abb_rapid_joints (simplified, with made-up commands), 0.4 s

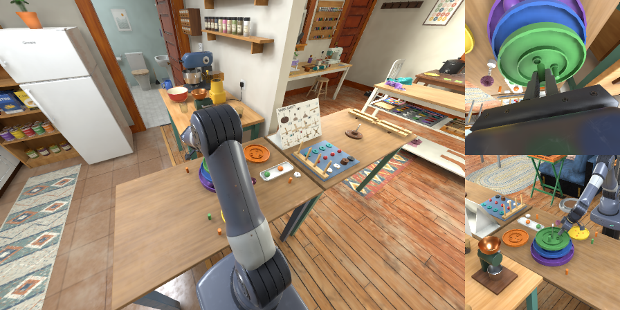R joints 0 42 77 -34 57 90, 594 -106 178, 14 -47 -87, 95 30 -1, 14. Torso joints 516. Base. Head -30 42. Camera 14 112 749, 64 -37 -67, -49 -87 0
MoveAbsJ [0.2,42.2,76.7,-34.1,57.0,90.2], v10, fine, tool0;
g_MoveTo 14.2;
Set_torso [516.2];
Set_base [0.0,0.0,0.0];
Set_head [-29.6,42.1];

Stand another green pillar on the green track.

MoveAbsJ [2.6,42.5,78.9,-34.9,53.2,89.0], v80, fine, tool0;
g_MoveTo 0.2;
